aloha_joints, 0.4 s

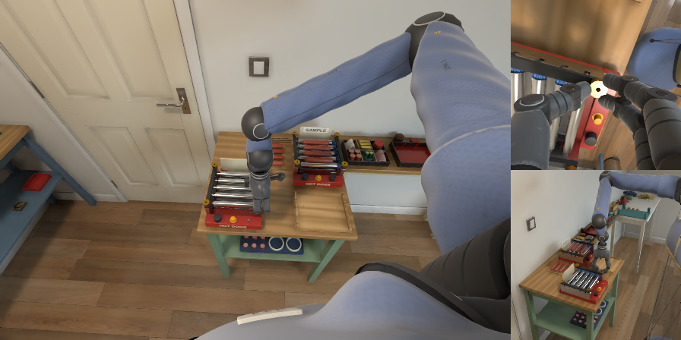R joints 89 41 -117 125 -68 -16 1, 548 -190 120, 0 0 -100, -98 18 0, 11, tips 0 -17 176, 15 18 177, -15 15 177. Torso joints 882. Base. Head -19 51. Camera 129 -32 872, 59 -20 -78, -33 -94 0
[1.561, 0.714, -2.042, 2.181, -1.181, -0.273, 0.023, 0.07, 0.000, -0.017, 0.176, 0.015, 0.018, 0.177, -0.015, 0.015, 0.177, 0.882, 0.000, 0.000, 0.000, -0.333, 0.887]

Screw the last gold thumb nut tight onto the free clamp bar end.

[1.536, 0.724, -2.018, 2.176, -1.196, -0.285, 0.455, 0.00, 0.000, 0.007, 0.164, 0.015, 0.000, 0.170, -0.015, -0.002, 0.170, 0.884, 0.000, 0.000, 0.000, -0.333, 0.886]
